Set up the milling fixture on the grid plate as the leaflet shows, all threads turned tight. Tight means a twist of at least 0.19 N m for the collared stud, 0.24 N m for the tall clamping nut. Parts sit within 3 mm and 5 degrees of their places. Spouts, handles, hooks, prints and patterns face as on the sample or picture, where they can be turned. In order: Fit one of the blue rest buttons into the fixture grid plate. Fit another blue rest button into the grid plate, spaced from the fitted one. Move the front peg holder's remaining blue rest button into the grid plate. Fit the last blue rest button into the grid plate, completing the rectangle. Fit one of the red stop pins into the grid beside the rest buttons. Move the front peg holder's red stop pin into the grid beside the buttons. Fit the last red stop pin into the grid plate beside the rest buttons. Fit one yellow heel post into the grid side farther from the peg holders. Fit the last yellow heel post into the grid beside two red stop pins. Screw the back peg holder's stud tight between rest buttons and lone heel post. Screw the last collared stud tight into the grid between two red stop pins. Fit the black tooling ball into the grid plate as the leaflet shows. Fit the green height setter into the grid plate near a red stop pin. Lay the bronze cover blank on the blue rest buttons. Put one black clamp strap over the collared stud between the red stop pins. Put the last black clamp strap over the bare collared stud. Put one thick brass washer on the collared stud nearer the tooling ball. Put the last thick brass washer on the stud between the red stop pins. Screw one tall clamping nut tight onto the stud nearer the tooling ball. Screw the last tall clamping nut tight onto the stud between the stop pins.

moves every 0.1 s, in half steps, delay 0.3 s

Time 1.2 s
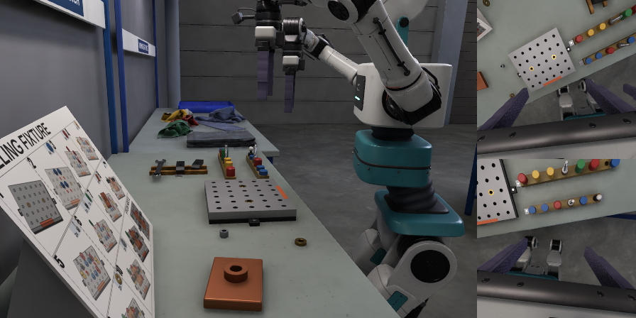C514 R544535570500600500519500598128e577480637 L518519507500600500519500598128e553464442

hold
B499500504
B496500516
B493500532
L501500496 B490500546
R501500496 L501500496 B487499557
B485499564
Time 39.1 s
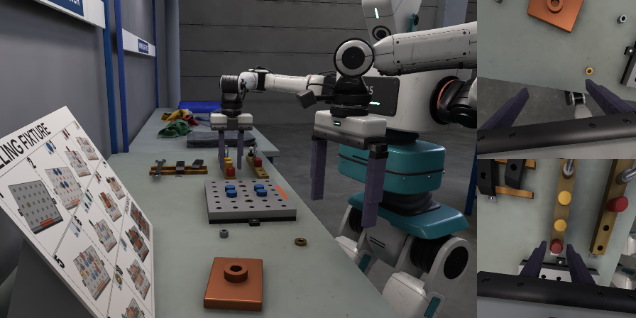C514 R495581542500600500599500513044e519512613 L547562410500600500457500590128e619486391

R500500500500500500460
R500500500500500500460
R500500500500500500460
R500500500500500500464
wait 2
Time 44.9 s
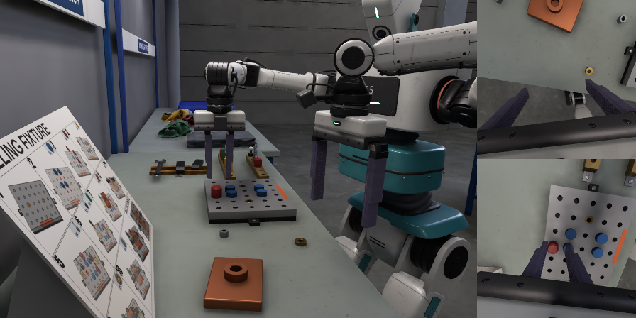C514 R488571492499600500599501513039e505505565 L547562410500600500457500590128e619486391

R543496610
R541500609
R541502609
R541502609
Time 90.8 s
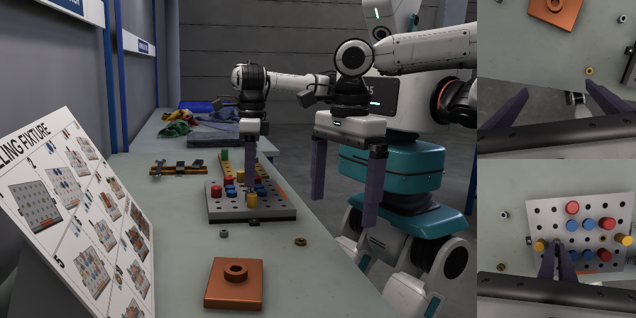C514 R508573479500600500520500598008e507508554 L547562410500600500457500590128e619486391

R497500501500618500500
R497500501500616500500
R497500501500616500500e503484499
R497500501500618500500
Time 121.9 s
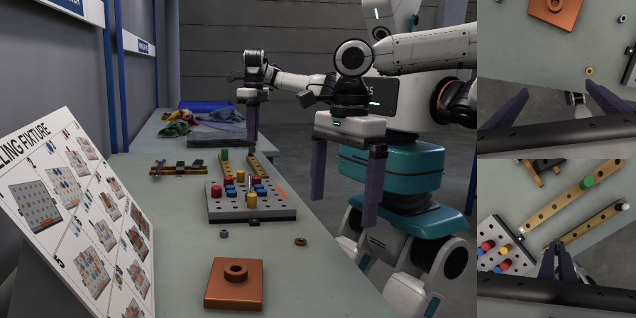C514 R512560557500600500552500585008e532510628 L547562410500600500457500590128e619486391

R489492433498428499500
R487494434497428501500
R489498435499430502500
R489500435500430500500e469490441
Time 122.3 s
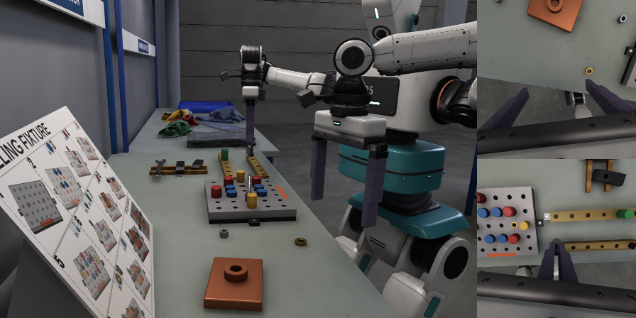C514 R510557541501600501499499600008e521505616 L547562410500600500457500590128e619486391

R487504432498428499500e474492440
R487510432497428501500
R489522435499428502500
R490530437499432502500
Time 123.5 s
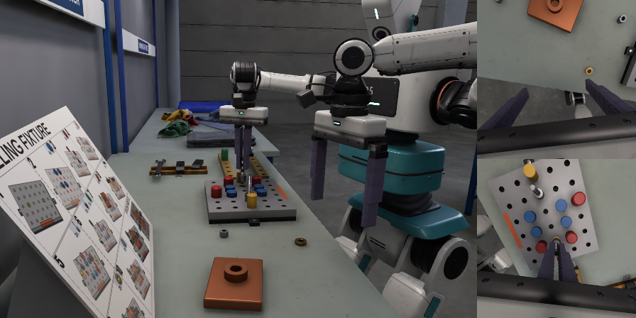C514 R504571509500600500406500534008e506509584 L547562410500600500457500590128e619486391

R499502502
R500506500
R502506501
R502506501
R500504500
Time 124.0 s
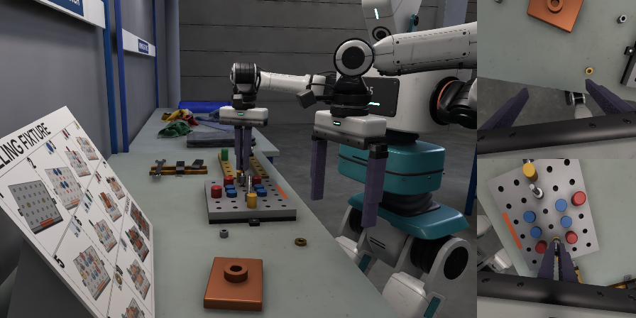C514 R504571509500600500406500534008e506509584 L547562410500600500457500590128e619486391

R500502500
hold
hold
R500502500500548500500e501492498
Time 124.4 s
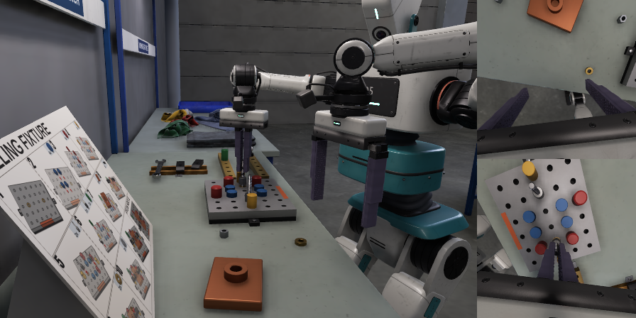C514 R504572509500600500406500534008e506510584 L547562410500600500457500590128e619486391

R500502500500596500500
R500502500500612500500
R499502502500614500500
R499502502500614500500e502488501
R497502501500614500500
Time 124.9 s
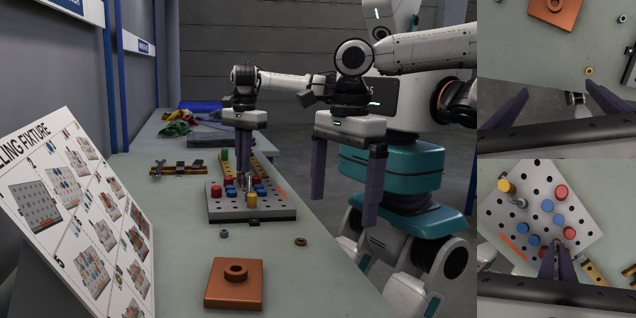C514 R504572509500600500432500573008e506509584 L547562410500600500457500590128e619486391

R497502501500614500500
R497502501500614500500
R499502502500614500500
R499502502500614500500e502490501
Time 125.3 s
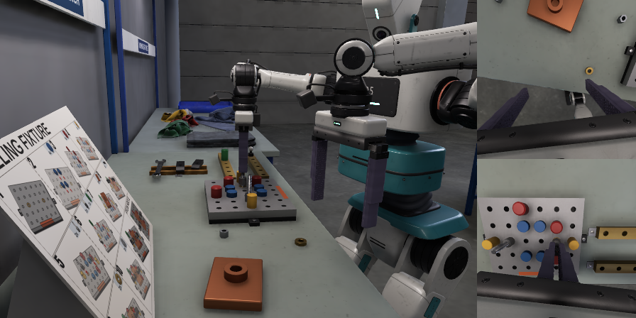C514 R504573509500600500512500599008e507507584 L547562410500600500457500590128e619486391

R499502502500612500500
R499502502500612500500
R499502502500614500500
R499502502500614500500e502488501
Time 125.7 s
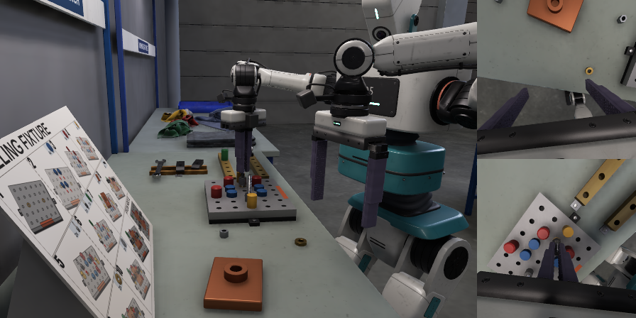C514 R504573509500600500584500555008e507506584 L547562410500600500457500590128e619486391

R499500502500614500500
R499500502500614500500
R499500502500614500500
R499500502500614500500e503488499
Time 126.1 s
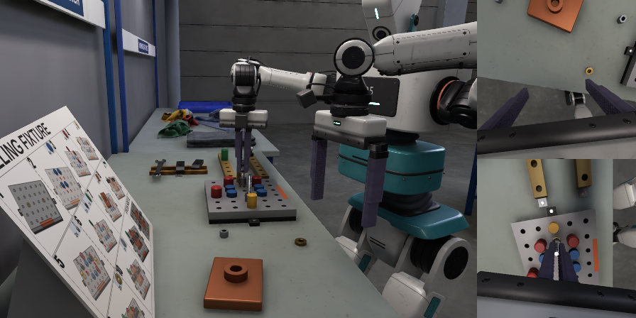C514 R504573509500600500596500471008e507504584 L547562410500600500457500590128e619486391

R499500502500614500500
R499500502500614500500
R499500502500614500500
R499500502500612500500e503486499
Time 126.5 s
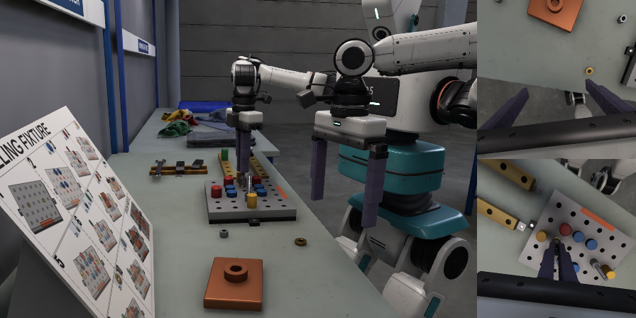C514 R504573509500600500539500408008e508502584 L547562410500600500457500590128e619486391

R499500502500612500500
R500500500500614500500
R500500500500614500500
R500500500500606500510e504484499
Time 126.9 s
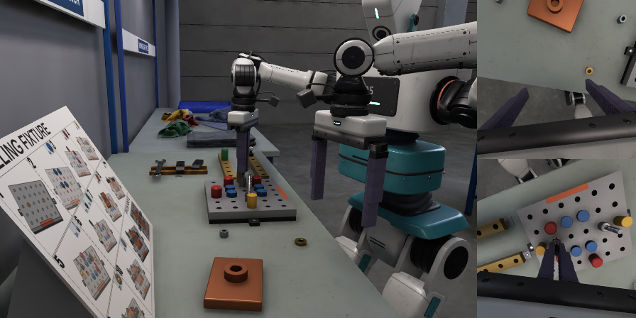C514 R504573509500600500455500411008e508500584 L547562410500600500457500590128e619486391

R500500500500566500500
hold
hold
R500500500500492500500
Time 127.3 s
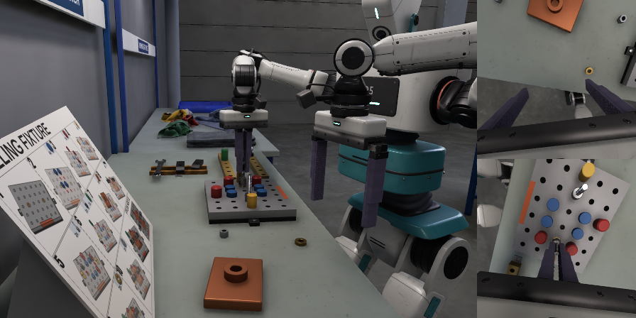C514 R504573509500600500405500470012e509497584 L547562410500600500457500590128e619486391

R500500500500450500500
R499500502500406500500
R499500502500388500500
R500500500500384500500
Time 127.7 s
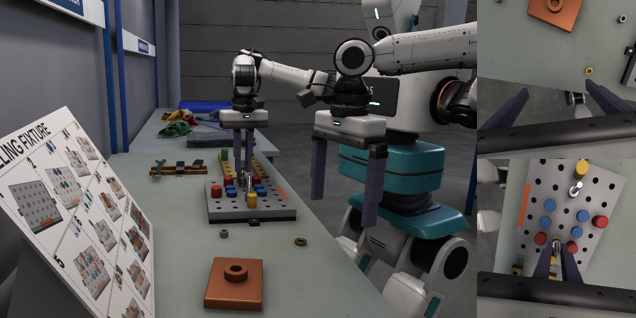C514 R504573509500600500406500467018e509497584 L547562410500600500457500590128e619486391

R501500498500384500500e498506499
R501500498500384500500
R500500500500384500500
R500500500500384500500
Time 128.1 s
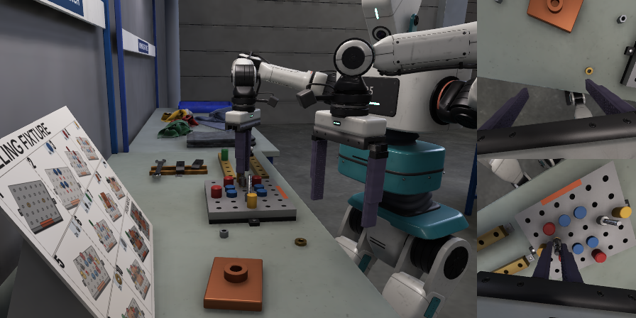C514 R504573509500600500463500407018e508500584 L547562410500600500457500590128e619486391

R500500500500384500500
R500500500500384500500e499506502
R500500500500386500500
R500500500500386500500
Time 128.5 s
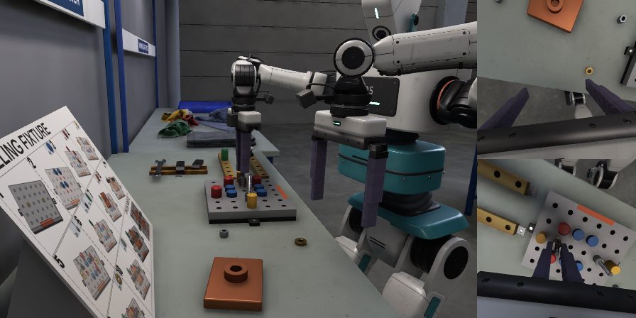C514 R504573509500600500549500413018e507502584 L547562410500600500457500590128e619486391

R500500500500384500500
R500500500500384500500e499504502
R500500500500384500500
R500500500500384500500
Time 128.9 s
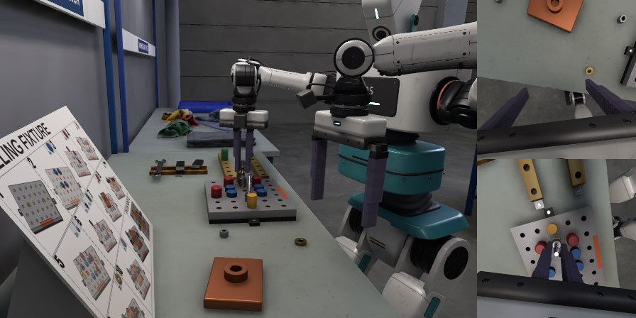C514 R504573509500600500598500483018e507504584 L547562410500600500457500590128e619486391

R500502500501384498500
R500500500501384498500
R500500500500384500500e500502500
R500500500500384500500
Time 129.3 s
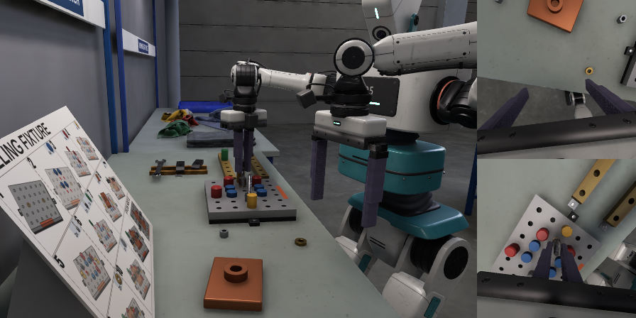C514 R504573509500600500575500566018e507506584 L547562410500600500457500590128e619486391

R500500500500384500500
R500500500500384500500
R500500500500384500500e500500500
R500500500500384500500
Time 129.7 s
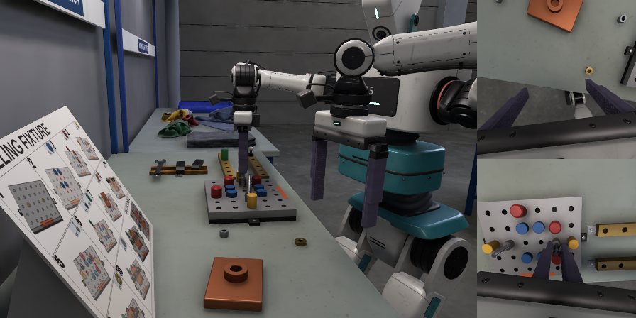C514 R504573509500600500496500600018e507507584 L547562410500600500457500590128e619486391

R500500500500386500500
R500500500500394500481
R500500500500434500500
R500500500500476500500
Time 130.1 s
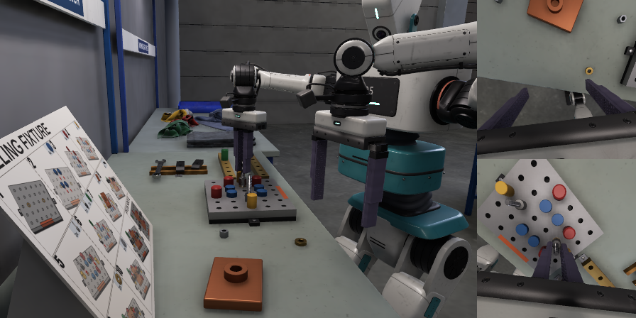C514 R504573509500600500420500560018e507508584 L547562410500600500457500590128e619486391

hold
hold
hold
hold
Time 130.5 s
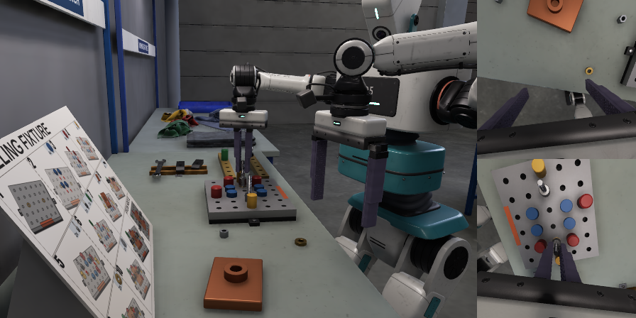C514 R504573509500600500403500523009e506510584 L547562410500600500457500590128e619486391

hold
R500500500500550500500
R500500500500600500500e501492503
R500500500500614500500
R500500500500616500500
R497500501500616500500
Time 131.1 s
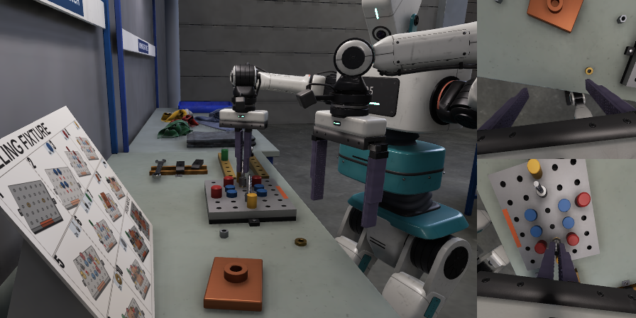C514 R504573509500600500407500538008e506510584 L547562410500600500457500590128e619486391

R497500501500616500500e501492503
R497500501500616500500
R497500501500616500500
R499500502500616500500e502488501
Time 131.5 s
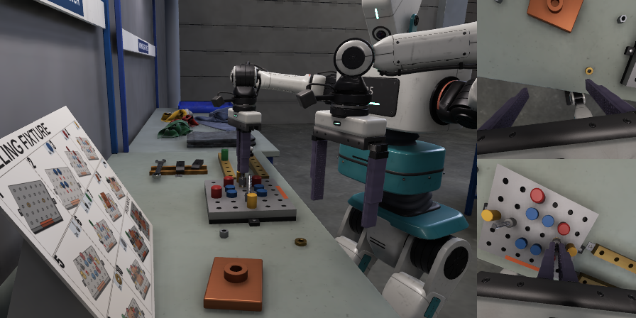C514 R504573509500600500470500595008e507509584 L547562410500600500457500590128e619486391

R499500502500618500500
R499500502500618500500
R499500502500616500500
R499500502500616500500e502488501
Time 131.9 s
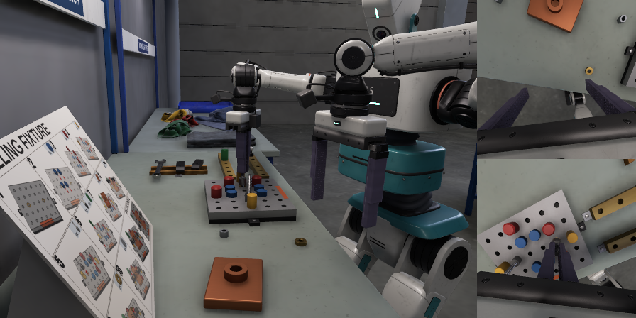C514 R504573509500600500556500583008e507506584 L547562410500600500457500590128e619486391

R499500502500616500500
R499500502500616500500
R499500502500616500500
R499500502500616500500e503488499
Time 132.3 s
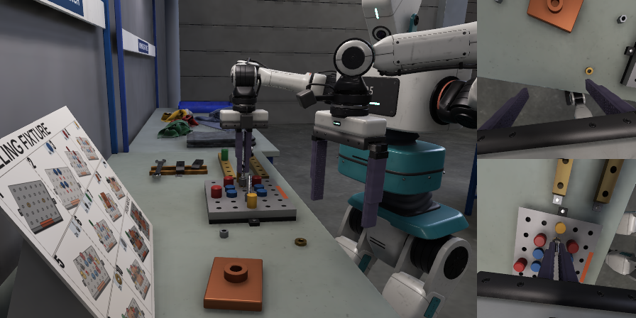C514 R504573509500600500600500508008e507505584 L547562410500600500457500590128e619486391

R499500502500616500500
R499500502500616500500
R499500502500616500500
R499500502500616500500e503486499
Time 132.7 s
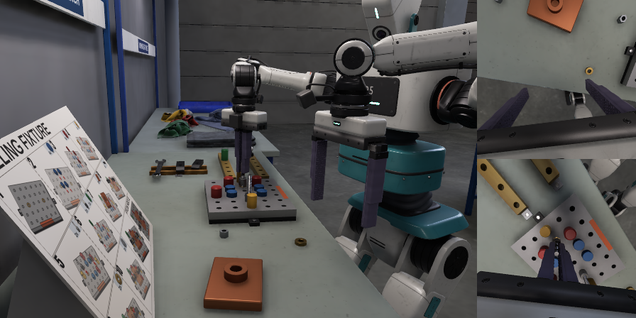C514 R504573509500600500569500428008e507503584 L547562410500600500457500590128e619486391

R499500502500616500500
R499500502500616500500
R500500500500616500500
R500500500500616500500e504484495
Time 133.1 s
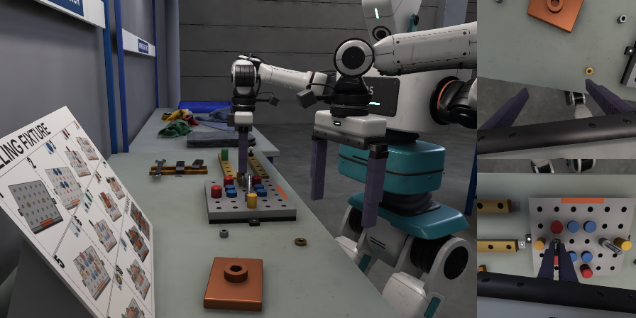C514 R504573509500600500487500401008e508501584 L547562410500600500457500590128e619486391

R500500500500608500510
R500500500500566500500
R500500500500522500500
hold
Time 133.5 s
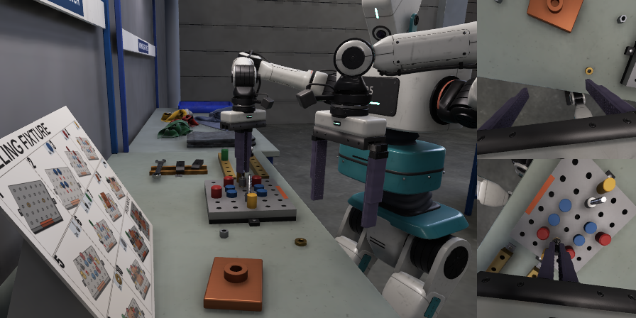C514 R504573509500600500415500447008e508498584 L547562410500600500457500590128e619486391

R500500500500500500500
hold
R500500500500492500500
R500500500500450500500
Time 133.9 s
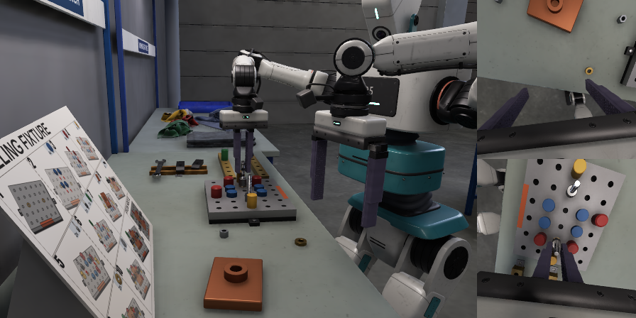C514 R504573509500600500403500475018e509497584 L547562410500600500457500590128e619486391

R499500502500406500500
R500500500500388500500
R500502500500384500500
R500500500500384500500e498506499
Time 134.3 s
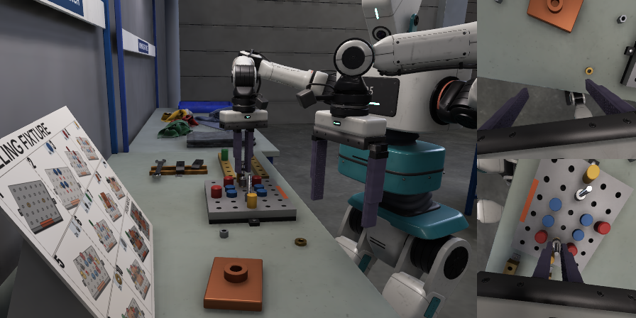C514 R504573509500600500413500450018e508498584 L547562410500600500457500590128e619486391

R500500500500384500500
R501500498500384500500
R500500500500384500500
R500500500500384500500e499506502
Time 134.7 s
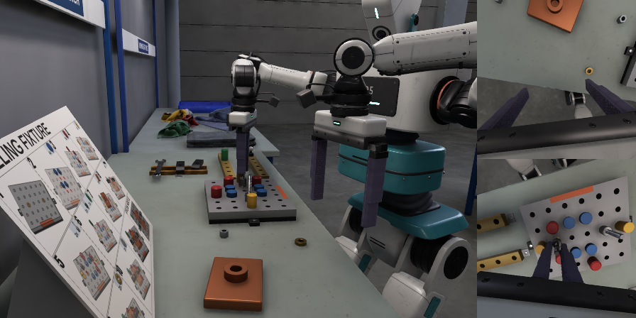C514 R504573509500600500483500401018e508500584 L547562410500600500457500590128e619486391

R500500500500386500500
R500500500500384500500
R500500500500384500500
R500500500500384500500e499506502
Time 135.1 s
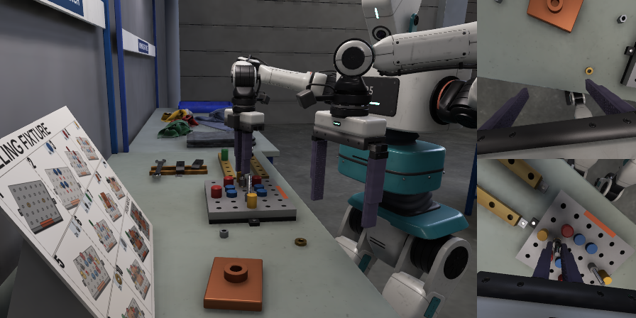C514 R504573509500600500566500425018e507503584 L547562410500600500457500590128e619486391

R500500500500384500500
R500500500500384500500
R500500500501384498500
R500500500501386498500e499504502
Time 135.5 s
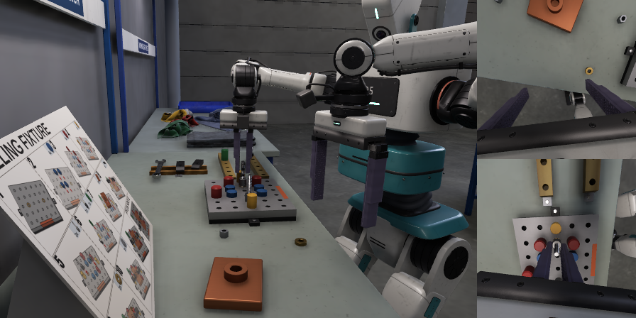C514 R504573509500600500600500505018e507505584 L547562410500600500457500590128e619486391

R500500500500386500500
R500500500500384500500
R500500500500384500500
R500500500500384500500e500500500
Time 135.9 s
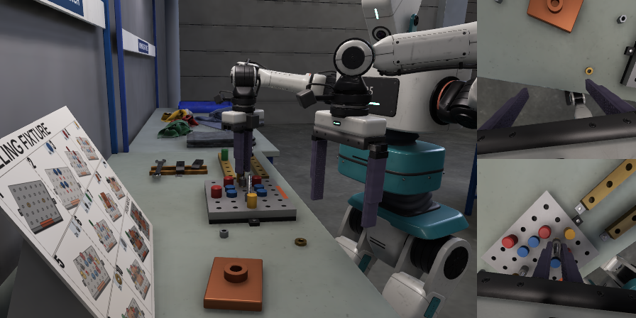C514 R504573509500600500560500580018e507506584 L547562410500600500457500590128e619486391

R500500500500384500500
R500500500500384500500
R500502500500384500500
R500500500500384500500
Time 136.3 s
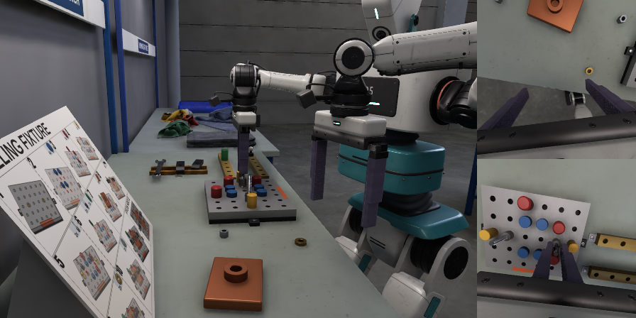C514 R504573509500600500475500597018e507508584 L547562410500600500457500590128e619486391

R500500500500392500481
R500500500500434500500
R500500500500478500500
hold
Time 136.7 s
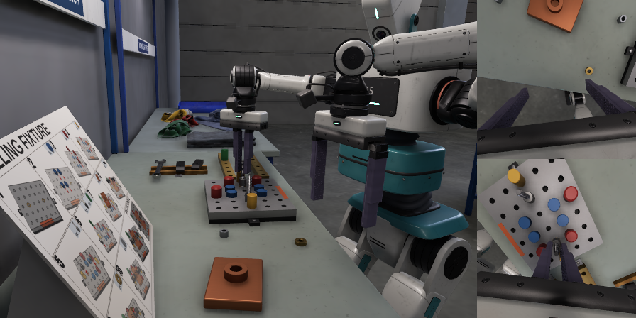C514 R504573509500600500409500542018e506510584 L547562410500600500457500590128e619486391

hold
hold
hold
hold
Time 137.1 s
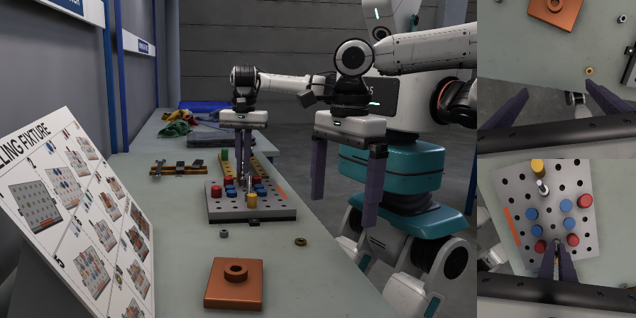C514 R504573509500600500403500524008e506510584 L547562410500600500457500590128e619486391

R500500500500550500500e501490503
R500500500500598500500
R500500500500614500500
R499500502500616500500
R499500502500616500500e502488501
R499500502500616500500
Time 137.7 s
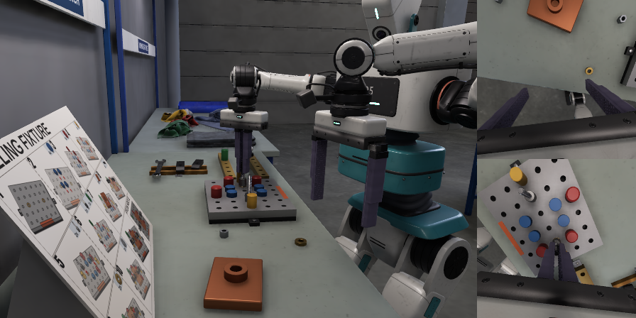C514 R504573509500600500418500558008e506509584 L547562410500600500457500590128e619486391

R497500501500616500500
R497500501500616500500
R499500502500616500500
R499500502500616500500e502488501
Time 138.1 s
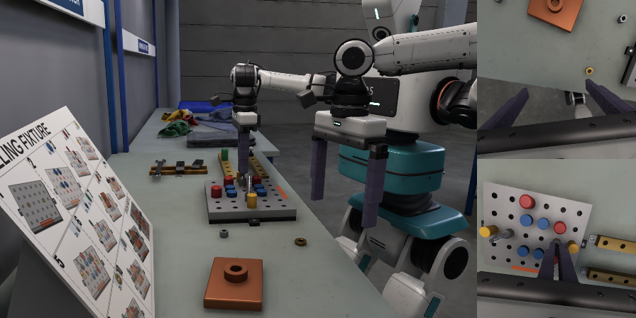C514 R504573509500600500493500600008e507507584 L547562410500600500457500590128e619486391

R499500502500616500500
R499500502500616500500
R499500502500616500500
R499500502500616500500
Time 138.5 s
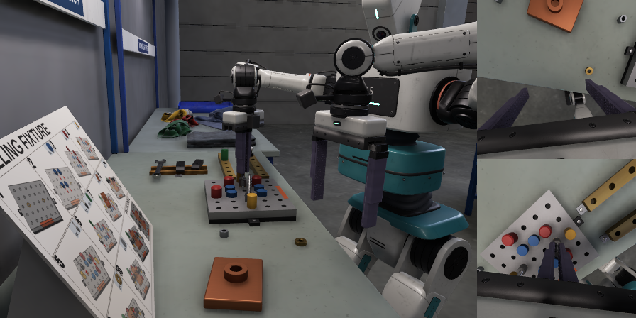C514 R504573509500600500573500568008e507506584 L547562410500600500457500590128e619486391

R499500502500616500500e503484499
R499500502500616500500
R499500502500616500500
R499500502500616500500
